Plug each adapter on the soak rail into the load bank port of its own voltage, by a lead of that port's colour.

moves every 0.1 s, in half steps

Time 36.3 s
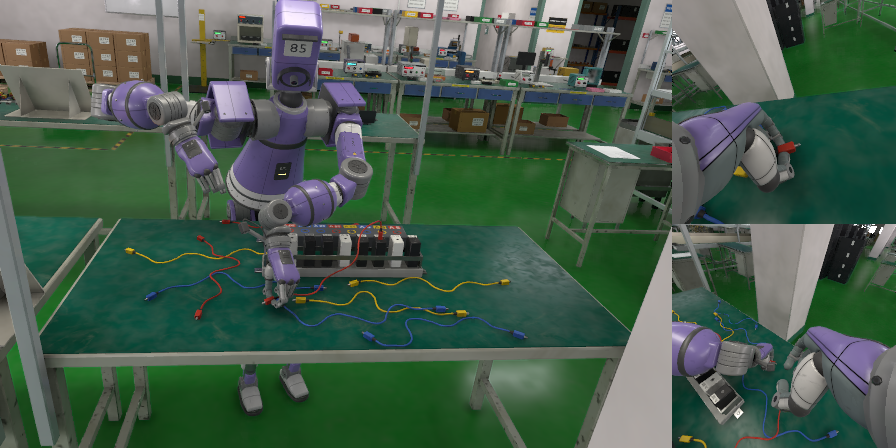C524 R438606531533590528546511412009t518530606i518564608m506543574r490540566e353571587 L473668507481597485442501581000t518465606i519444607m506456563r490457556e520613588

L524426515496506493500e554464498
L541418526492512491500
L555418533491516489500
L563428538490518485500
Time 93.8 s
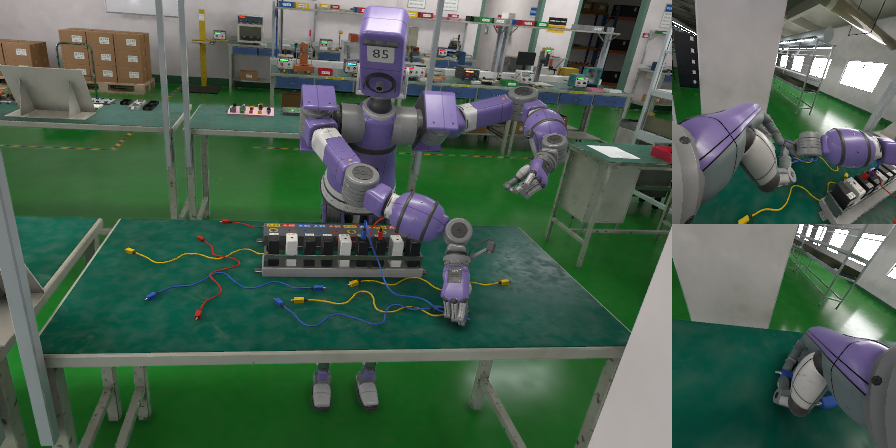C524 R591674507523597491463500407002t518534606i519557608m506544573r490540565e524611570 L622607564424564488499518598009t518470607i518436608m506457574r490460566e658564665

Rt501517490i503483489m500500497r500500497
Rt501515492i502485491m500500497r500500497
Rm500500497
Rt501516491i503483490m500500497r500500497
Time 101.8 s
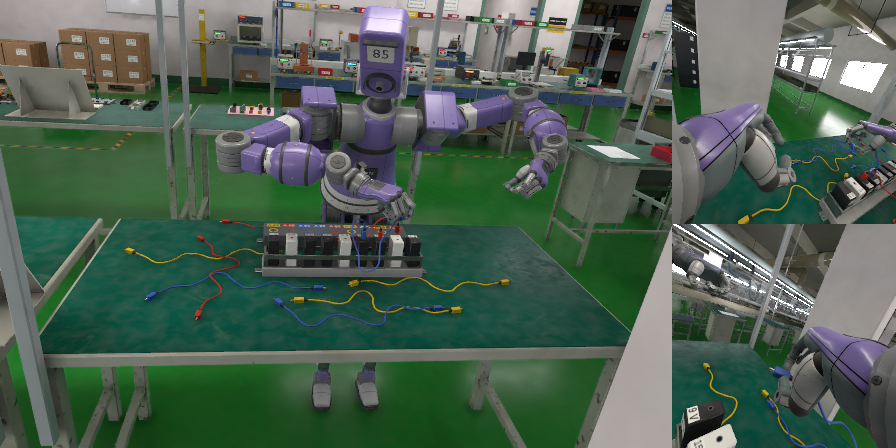C524 R551624545556582488562449441002t517534606i519557608m507545563r490543556e435596579 L622607564424564488499518598009t518470607i518436608m506457574r490460566e658564665

R460492541477474487500t504518490i503482487
R458494542476474485500
R457494540477476487500
R457494540475478488500
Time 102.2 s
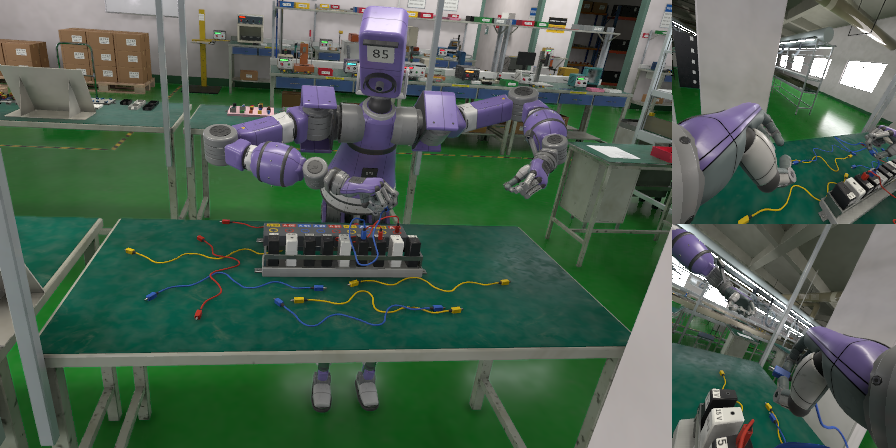C524 R542622554566573485565433464002t518534607i519557608m507545563r490543556e424595592 L622607564424564488499518598009t518470607i518436608m506457574r490460566e658564665

R458496542472478487500
R459498539472478487500
R457500540471480488500
R457500540471482488500
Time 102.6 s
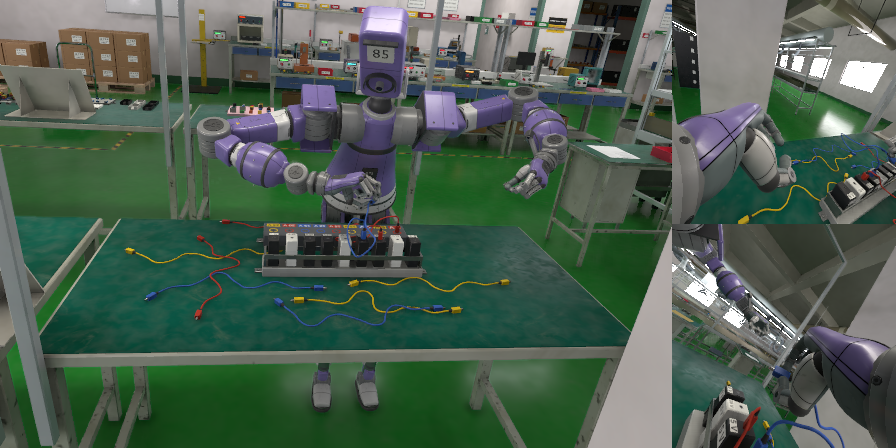C524 R533621563576563481562422490002t518534607i519557608m507545563r490543556e418594605 L622607564424564488499518598009t518470607i518436608m506457574r490460566e658564665

R457502540468482488500
R458504537467484490500
R458504537468486492500
R459506536467486493500
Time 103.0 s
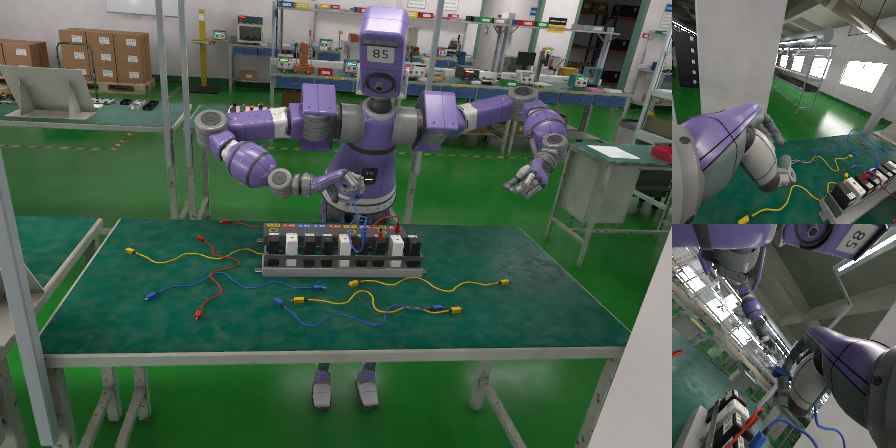C524 R524621572583551476555419517002t518534607i519557608m507545563r490543556e414591615 L622607564424564488499518598009t518470607i518436608m506457574r490460566e658564665

R459508536465486494500
R459508536465488494500
R460510534465490497500
R460512534464490500500
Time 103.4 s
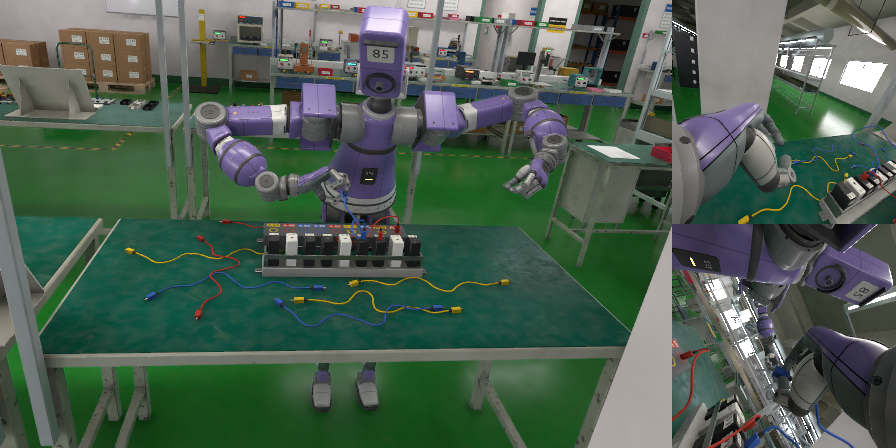C524 R515622579587540471550425543002t518534607i519557608m507545563r490543556e412587622 L622607564424564488499518598009t518470607i518436608m506457574r490460566e658564665

R462514532464490500500
R463516531465492501500
R462518530464494504500
R462520532463494505500
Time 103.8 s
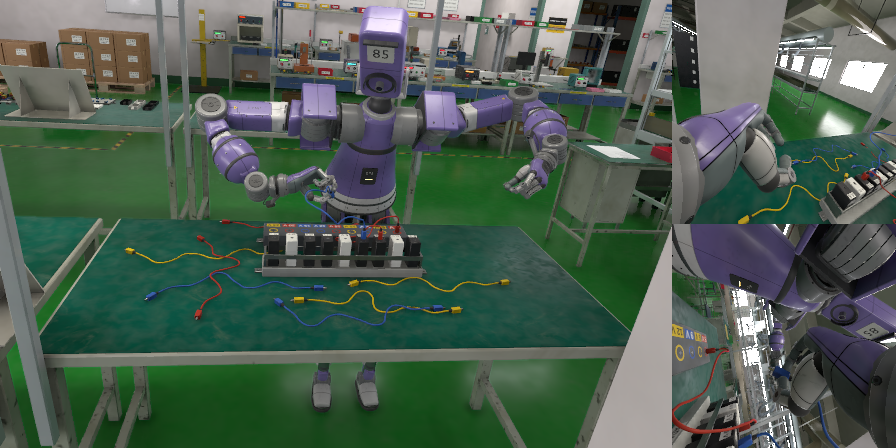C524 R506625586588532465547441565002t518534607i519557608m507545563r490543556e411582629 L622607564424564488499518598009t518470607i518436608m506457574r490460566e658564665

R463520531464494507500
R464524529465496509500
R465528528466496510500
R465534528464496511500
